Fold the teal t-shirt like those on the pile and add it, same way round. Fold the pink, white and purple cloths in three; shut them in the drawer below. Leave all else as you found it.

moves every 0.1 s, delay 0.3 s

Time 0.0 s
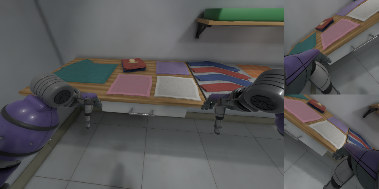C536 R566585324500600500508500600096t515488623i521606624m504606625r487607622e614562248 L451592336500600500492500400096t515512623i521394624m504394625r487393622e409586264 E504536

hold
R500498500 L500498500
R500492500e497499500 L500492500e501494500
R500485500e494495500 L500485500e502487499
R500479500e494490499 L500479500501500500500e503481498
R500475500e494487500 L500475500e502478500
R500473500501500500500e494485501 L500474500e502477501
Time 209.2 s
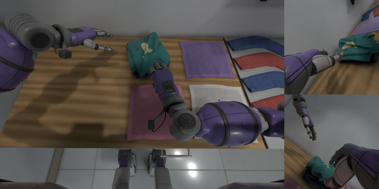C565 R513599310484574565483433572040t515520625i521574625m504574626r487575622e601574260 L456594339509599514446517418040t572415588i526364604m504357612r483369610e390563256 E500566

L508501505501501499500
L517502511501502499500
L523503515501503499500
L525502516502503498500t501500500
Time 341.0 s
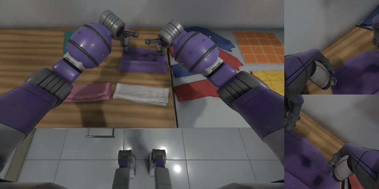C565 R525624364500600497505503600000t515543622i522558625m503557625r487552622e572576282 L481618371500600499494499400013t515467624i521439625m504440625r488439621e435575286 E500566

L500503504502501500500t500503500i500498500m500497500r500497500
L500502503t500507500i500493500m500493500r500493500
L500503502t500509500i500491500m500491500r500491500
L501504501
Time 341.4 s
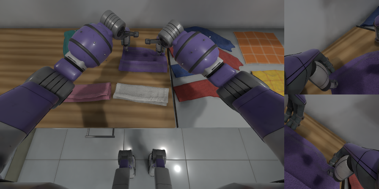C565 R525624364500600497505503600000t515543622i522558625m503557625r487552622e572576282 L482619373500600501493501400025t515473625i521433626m504433626r488433621e437575286 E500566

L501506501i500496500
L500507500
L500507500
L500506500
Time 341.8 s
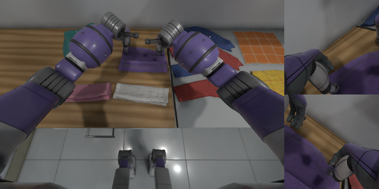C565 R525624364500600497505503600000t515543622i522558625m503557625r487552622e572576282 L482620374500600502493502400043t515482625i521424626m504424626r487424621e437575286 E500566

L500505500
hold
hold
Lt501498500i500501500m500501500r500503500
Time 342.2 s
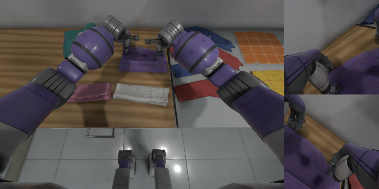C565 R525624364500600497505503600000t515543622i522558625m503557625r487552622e572576282 L482623374500600502493502400044t515483625i521424626m504423626r487423621e438576286 E500566

L499502498t501497500i500503500m500504500
L499502497t501495499m500502499r500506500
L499502497t501491499i500505499m500502499r500505500
L500502498t501487498i500507499m500503499r500504500
L500502498t501488498
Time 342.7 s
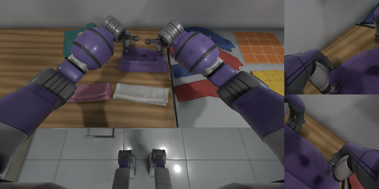C565 R525624364500600497505503600000t515543622i522558625m503557625r487552622e572576282 L482623373500600501493502400040t515481624i521426626m504426626r487426621e438576286 E500566

L500501497t501491498i500505499m500504499r500503500
L499501497t500494499i500504499m500504500r500504500
L499501498i500504500m500504500
L500501498t500497500i500503500r500503500
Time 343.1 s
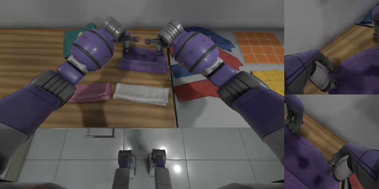C565 R525624364500600497505503600000t515543622i522558625m503557625r487552622e572576282 L482623372500600502493502400023t516468622i521432625m504429625r488431621e437577285 E500566

L500500498t500496500i500503500m500503500r500503500
L500500497i500504499m500503499r500503500
L500501497t500496499r500503500
L500501498i500503499m500503500r500503500
